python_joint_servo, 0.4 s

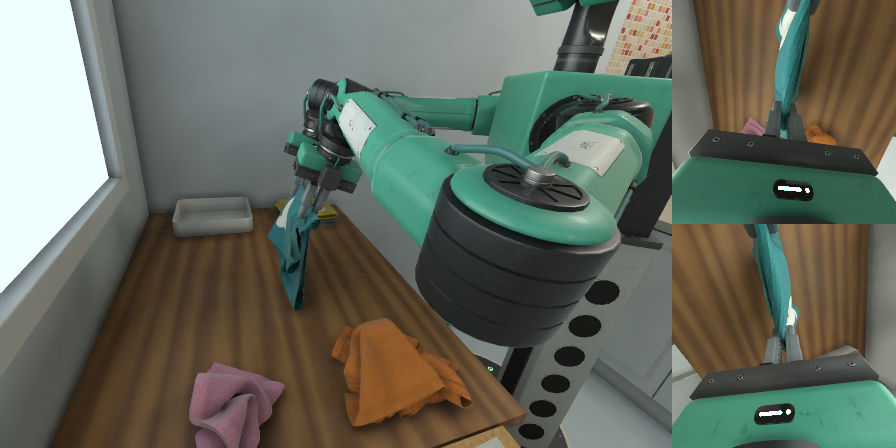R joints 87 3 -84 88 77 -79 -35, 572 171 991, 19 27 -94, 84 45 30, 7. L joints 77 64 -71 129 72 -90 0, 512 281 993, 34 0 -94, -84 -45 -30, 9. Torso joints 611. Base. Camera 334 818 1227, 20 -89 -41, -96 -25 8
right.servo_j([1.516, 0.053, -1.458, 1.529, 1.337, -1.380, -0.614])
right.gripper.move(0.007)
left.servo_j([1.339, 1.109, -1.240, 2.252, 1.253, -1.577, -0.005])
left.gripper.move(0.009)
torso.move(0.611)
base.move(0.000, 0.000, 0.000)

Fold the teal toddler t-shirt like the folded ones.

right.servo_j([1.529, 0.081, -1.453, 1.586, 1.312, -1.420, -0.449])
right.gripper.move(0.004)
left.servo_j([1.351, 1.093, -1.227, 2.221, 1.290, -1.552, -0.148])
left.gripper.move(0.005)
